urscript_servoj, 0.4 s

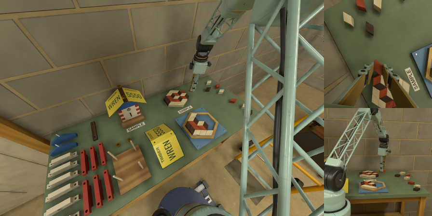R joints -28 44 88 0 46 -88, 794 412 83, 1 0 -100, -89 -45 -1, 33. Torso joints 47. Base. Camera 45 251 671, 54 34 -77, 53 -85 0
servoj([-0.4952, 0.7760, 1.5413, -0.0029, 0.8103, -1.5438])
rq_move(207)
set_torso([0.047])
set_base([0.000, 0.000, 0.0000])

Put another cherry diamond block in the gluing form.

servoj([-0.4806, 0.6775, 1.7405, -0.0021, 0.7218, -1.2710])
rq_move(221)
